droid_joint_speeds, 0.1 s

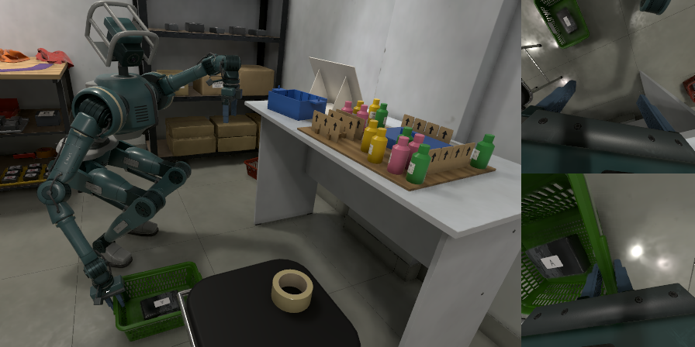R joints -21 35 -10 58 -109 32 20, 176 -442 94, 19 14 -97, -80 -55 -23, 23. L joints 118 11 -97 73 -64 97 -118, 481 15 764, 0 0 -100, 0 100 0, 110. Torso joints 11. Base. Camera 816 -1224 1119, -14 89 -43, 98 18 7

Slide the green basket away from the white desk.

[-0.27, 0.05, 0.24, -0.20, 0.67, -0.01, -0.83, 1.00, 0.00, 0.00, 0.00, 0.00, 0.00, 0.00, 0.00, 0.00, 0.000, 0.000, 0.000, 0.00]
